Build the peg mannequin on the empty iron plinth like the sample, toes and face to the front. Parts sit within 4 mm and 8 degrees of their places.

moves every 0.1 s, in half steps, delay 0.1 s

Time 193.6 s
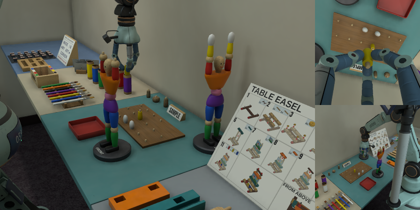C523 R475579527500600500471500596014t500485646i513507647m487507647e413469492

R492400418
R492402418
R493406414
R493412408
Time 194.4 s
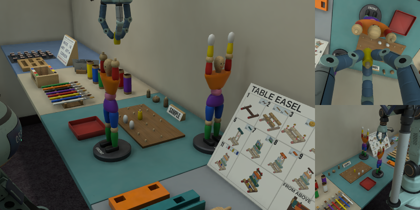C523 R472545487500600500471500596014t500485646i513507647m487507647e390457475

R500532460
R500528485
R501516496
hold
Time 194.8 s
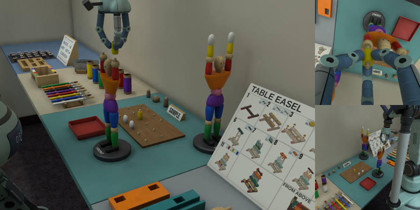C523 R471550480500600500471500596014t500485646i513507647m487507647e390457474

hold
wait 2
R499504502
R501508503
R502510501
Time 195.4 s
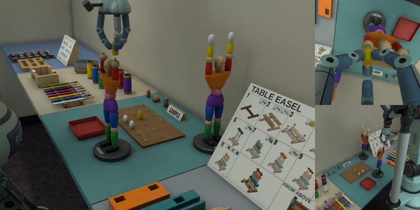C523 R471551480500600500471500596014t500485646i513507647m487507647e390457474

R500510500
R498508499
R500508500
R500508500
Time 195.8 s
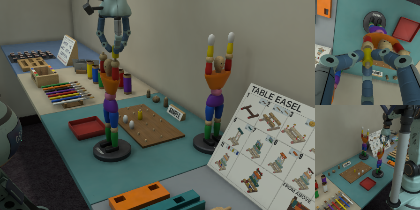C523 R471553480500600500471500596014t500485646i513507647m487507647e391458474

R500508500
R500508500
R500508500
hold
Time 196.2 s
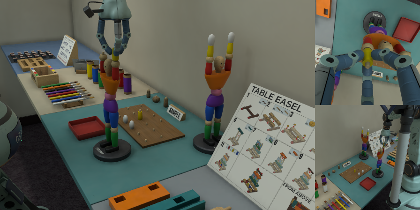C523 R471555480500600500471500596014t500485646i513507647m487507647e392458474

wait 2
Rt500503499i496498498m504498498
Rt500500499i499500500m501500500
Rt500498500i502501500m498501500
Rt500496500i504502500m496502500
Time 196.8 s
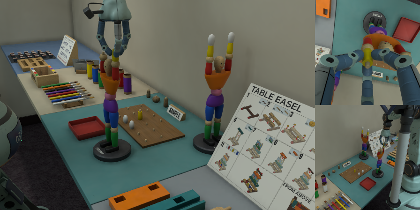C523 R471555480500600500471500596015t500484646i514508647m487507647e392458474

Rt500494500i506503499m494504499
Rm495503500
Ri503502500
Ri501501500
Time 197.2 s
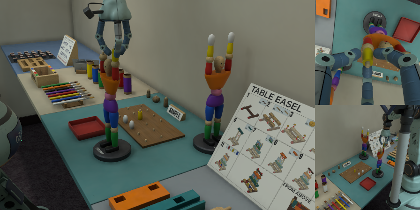C523 R471555480500600500471500596026t500479646i518510646m482510646e392458474

R500498500
R500494500
R500484500
R500472500
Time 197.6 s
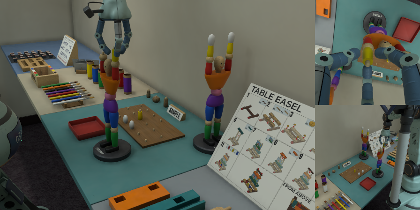C523 R471554480500600500471500596028t500478646i519511646m481511647e392458474

R500466500
R500464500
R500474500
R500488500
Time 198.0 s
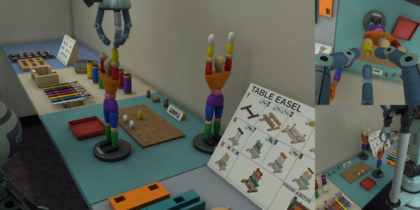C523 R471547480500600500471500596028t500478646i519511646m481511647e389457474

hold
hold
hold
R502484507t500492500i507504500m493504500
R504470520
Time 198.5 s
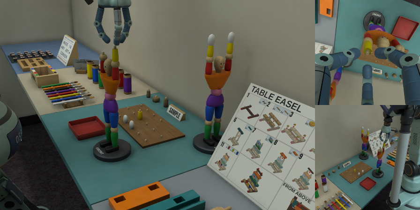C523 R471546480500600500471500596029t500478646i520511646m481511647e389457474

R510474547
R517492572
R523526589
R523558595
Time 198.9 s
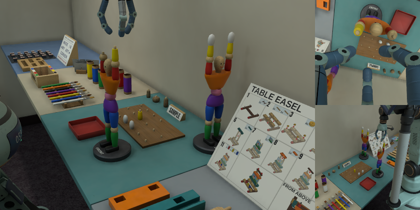C523 R474542492500600500471500596044t500470646i526515646m474515647e391458475

R519582588
R515594578
R515600574
R513604571
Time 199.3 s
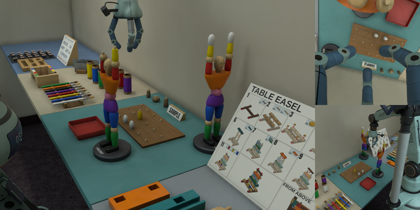C523 R478560511499600499471500596044t500470646i526515646m474515647e403462482

R514604569
R515604567
R514606569501500498500
R514604569
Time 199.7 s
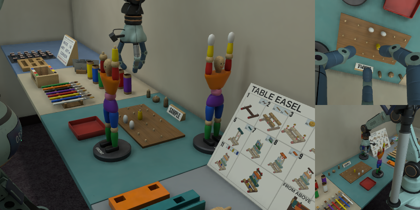C523 R482583526499600499471500596044t500470646i526515646m474515647e416471491

R514604569
R515604567
R514606563
R512606556
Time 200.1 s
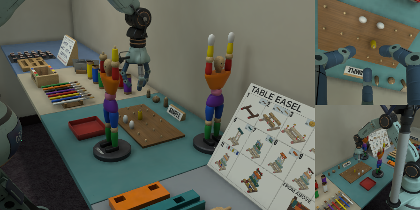C523 R485605541499600499471501596044t500470646i526515646m474515647e428484504

R510596541
R506580527
R503554511
R501534503
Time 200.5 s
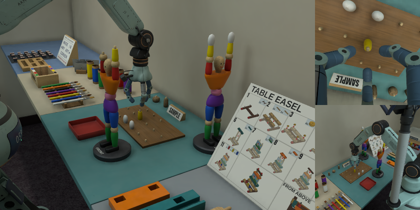C523 R486624549499600499471501596044t500470646i526515646m474515647e436499513

R502514501
hold
hold
hold
R501514498t500504500i496498500m505498500
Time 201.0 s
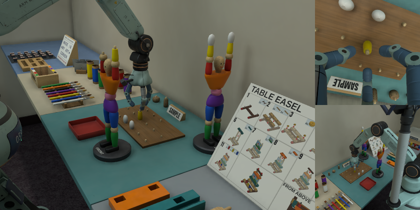C523 R486627549500600500471500596044t500470646i526515646m474515647e437502514

R501528498
R500538500m505497500
R500538500t500504501i496498501m504497500
R500532500i496498501m504497500
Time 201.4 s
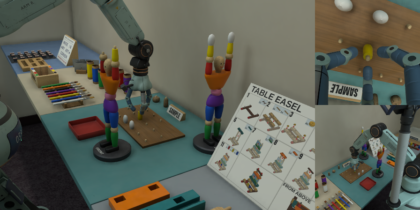C523 R486633549500600500471500596036t500474646i523513646m479513647e439506515

R500522500t500504500i496498500m505497500
R500510500t500506500i495497500m505497500
Rt500506500i495497500m505497500
Rt500505500i495497500m505497500
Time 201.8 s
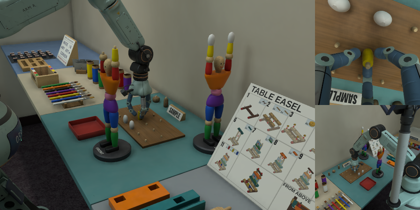C523 R487637549500600500471500596024t500479647i518510647m484509647e440509516

Rt500505500i495497500m505497500
Rt500505500i494497500m505497500
Rt500505500i498499499m501500499
Rt500502498i495497497m505497497
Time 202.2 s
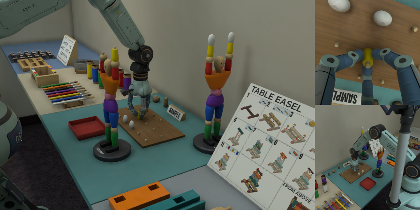C523 R487637549500600500471500596015t500484647i514508648m487507648e440509516

Rt500505497i491495495m509495495
Rt500504497i492495496m508495496
Rt500504498i494497497m507497497
Rm506497497
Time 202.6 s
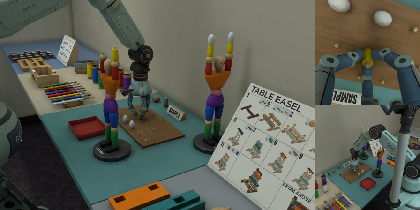C523 R487637549500600500471500596014t500485646i514508647m487507647e440509516

hold
hold
R500486500
R499470497
R496444492
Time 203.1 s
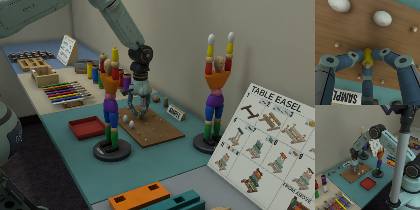C523 R487636549500600500471500596014t500485646i514508647m487507647e440508516

R492424487
R488400477
R482388465
R478384457i493496497m507496497
